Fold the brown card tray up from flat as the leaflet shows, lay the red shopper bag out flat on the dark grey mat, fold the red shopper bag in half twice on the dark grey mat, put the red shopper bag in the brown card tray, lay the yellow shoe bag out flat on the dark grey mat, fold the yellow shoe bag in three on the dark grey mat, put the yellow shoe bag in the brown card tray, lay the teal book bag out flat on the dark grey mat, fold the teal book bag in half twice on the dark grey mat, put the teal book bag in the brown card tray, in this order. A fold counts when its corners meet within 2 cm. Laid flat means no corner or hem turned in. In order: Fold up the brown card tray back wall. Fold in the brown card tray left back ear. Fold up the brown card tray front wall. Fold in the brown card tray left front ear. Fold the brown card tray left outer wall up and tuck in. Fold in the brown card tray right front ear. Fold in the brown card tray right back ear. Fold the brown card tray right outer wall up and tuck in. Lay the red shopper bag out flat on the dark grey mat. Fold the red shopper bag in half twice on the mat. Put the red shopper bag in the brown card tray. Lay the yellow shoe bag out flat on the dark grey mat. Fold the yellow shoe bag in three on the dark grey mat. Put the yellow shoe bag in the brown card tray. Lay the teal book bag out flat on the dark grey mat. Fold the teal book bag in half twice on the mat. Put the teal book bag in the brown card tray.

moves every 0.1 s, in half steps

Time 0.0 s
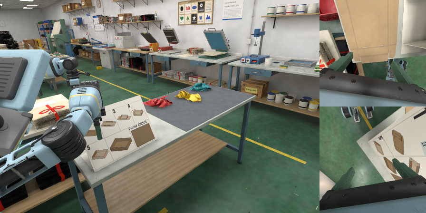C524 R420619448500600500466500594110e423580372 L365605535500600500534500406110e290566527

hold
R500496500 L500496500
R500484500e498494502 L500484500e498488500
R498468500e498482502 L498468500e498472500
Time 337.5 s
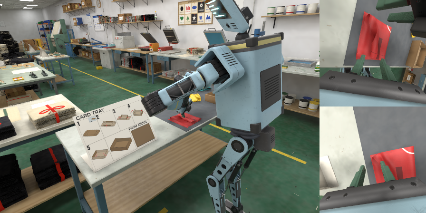C524 R516649573474596505573516566044e600597604 L536647547517582555564449557044e488587452

R508490529502500491500 L505522505501506487500
R512484549501502484500 L506538509504508481492
R516480556500502482500 L506542511506510478500
R516480556500502482500 L508542511506510478495e497502515
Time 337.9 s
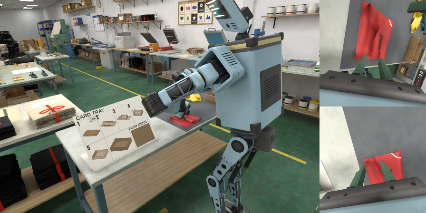C524 R519645583485599506575507566044e599594607 L537655549532577555560438551030e488588453

R516480558502502481500 L508542511506510478500
R514484550503502485500 L506536509506508480500
R508492527500500492500 L501520506504504489500
R504496507
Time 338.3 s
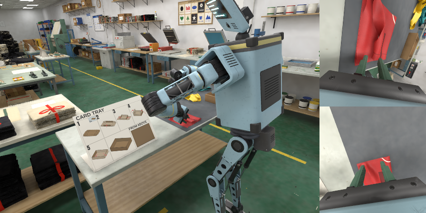C524 R521643592494600507576500565044e599589609 L538661551543571556555430546030e488589456

hold
R500500500
L502504502
L509512506
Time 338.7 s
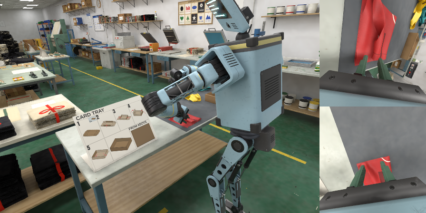C524 R521642592494600507576500565044e599589609 L539662551543571556555430546030e488589457

L516516509
L519510510
L517506513
L517502515
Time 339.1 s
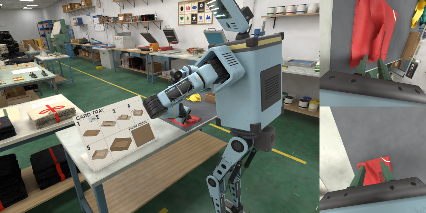C524 R521642592494600507576500565044e599589609 L542664554543571556555430546030e489593459

L517502513
L519500512
L517500511
L510500508
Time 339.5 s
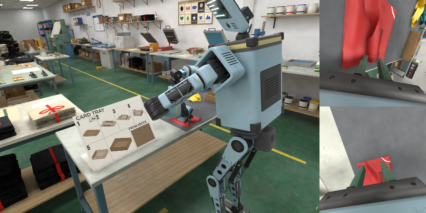C524 R521642592494600507576500565044e599589609 L547664557543571556555431546030e490596462

hold
hold
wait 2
R515514503486500501485 L495496497
R530528506470498504471 L491492494
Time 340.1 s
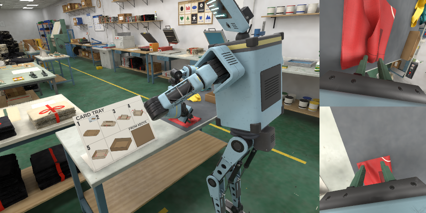C524 R522643592494600503576503565041e601590610 L546664556543571556555431546030e490596462

R536532507465496507500 L491492494
R536528507465496507473 L492490493
R536530505466496505500 L492490493
R531532504470496504500 L493488495500502498490
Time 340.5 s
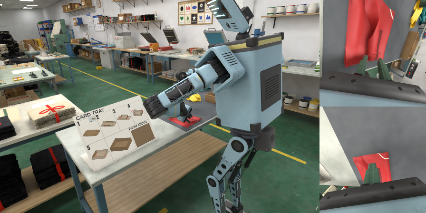C524 R530650593489597477573524564000e613599616 L544662555543571556555431546030e489594460

R524534499480498504500 L496484499
R513536495492500502500 L500480502500500500484
R509540492 L503476504
R506542491 L503474505500500500491
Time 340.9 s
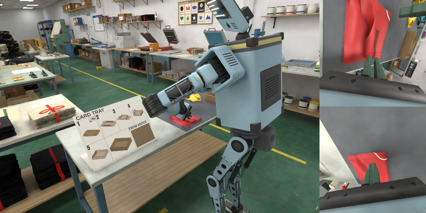C524 R534658592488594468572531562000e618604616 L544657555544571555555430546009e488592460

R508542490 L503474505
R507538492500500500500 L508478507498500502500
R505524497 L519492514495498513500
L530506526491494524500e506540556
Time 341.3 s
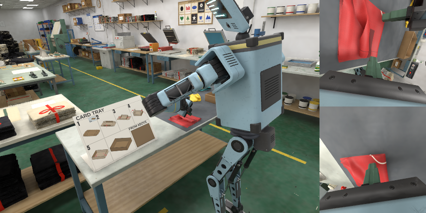C524 R535666590488594468572531562000e619607614 L546653557540574554558434547000e488593462

L534512534488492531500
L534510536488492533500
L533510532490492531500
L530514528492492528500
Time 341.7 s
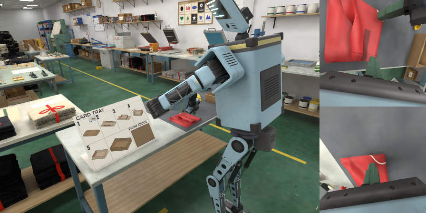C524 R535665591488594468572531562000e619607615 L553656564518585550568453556000e492604480

L523524522492494522500
L515532515495498513500
L510542508
L507544505
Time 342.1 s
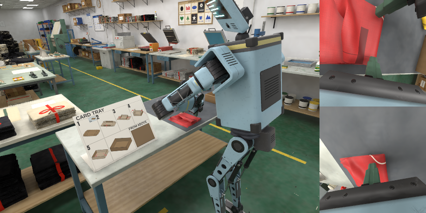C524 R535666591488594468572530562000e619607615 L557662568507588547571463559000e498611489

L505526503e506506501
L502508500
hold
hold
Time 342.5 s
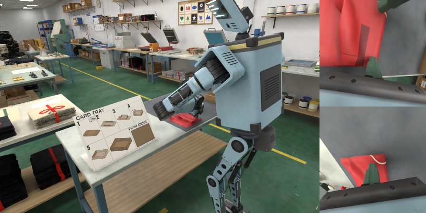C524 R535666591488594468572531562000e619607615 L558666568507588547571463559000e499612489

hold
hold
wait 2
R500496502 L500498500
R503478514502502498500 L498486498494504501500
